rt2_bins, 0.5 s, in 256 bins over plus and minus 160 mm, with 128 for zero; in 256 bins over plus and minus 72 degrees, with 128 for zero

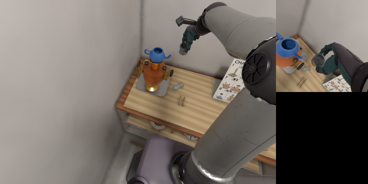R 598 137 417, -1 0 -100, 96 27 -1, 48, tips 15 13 124, 24 77 126, 6 76 125, -10 42 56, -22 42 51. Base. Camera 5 178 857, 48 18 -86, 35 -94 0

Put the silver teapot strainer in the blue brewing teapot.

0 111 211 134 128 129 139 167 128 128 128 128 128 128 128 128 128 128 128 128 128 128 128 128 128 128
